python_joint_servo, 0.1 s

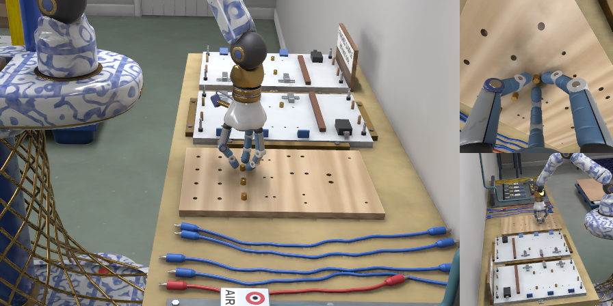R joints 21 46 -9 100 11 35 -52, 479 -228 39, -1 0 -100, 97 26 -1, 19, tips 0 -17 147, 16 9 147, -15 9 147. Torso joints 586. Base. Camera 427 -1410 681, 2 88 -47, 100 -1 2
arm.servo_j([0.373, 0.800, -0.164, 1.748, 0.197, 0.617, -0.910])
arm.gripper.move(0.019)
arm.move_thumb(0.000, -0.017, 0.147)
arm.move_index(0.016, 0.009, 0.147)
arm.move_middle(-0.015, 0.009, 0.147)
torso.move(0.586)
base.move(0.000, 0.000, 0.000)

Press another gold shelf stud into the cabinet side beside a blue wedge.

arm.servo_j([0.375, 0.813, -0.161, 1.747, 0.199, 0.602, -0.911])
arm.gripper.move(0.009)
arm.move_thumb(0.000, -0.011, 0.147)
arm.move_index(0.011, 0.006, 0.147)
arm.move_middle(-0.010, 0.006, 0.147)
